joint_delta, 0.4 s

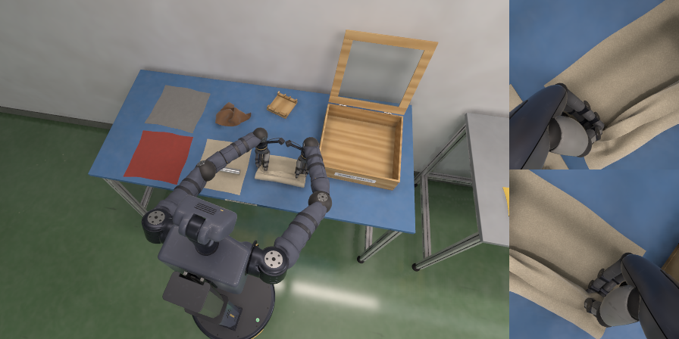R joints 78 22 -87 46 91 -87 21, 601 -194 882, -71 3 -70, 70 8 -71, 0, tips 15 42 123, 21 55 126, 4 55 125, -13 50 122, -28 52 109. L joints 71 -4 -63 37 65 -93 46, 587 -26 884, -68 -18 -71, -71 -8 70, 0, tips 16 -47 121, 20 -54 126, 4 -56 125, -12 -48 122, -28 -50 109. Torso joints 703. Base. Camera -147 -277 2341, 43 18 -88, 33 -94 -4

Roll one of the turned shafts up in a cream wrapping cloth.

R500500500500500500500507t500491501i500505500m500507501r500511500l500511500 Lt499512503i501494499m500495500r499486501l499489500 B500500500
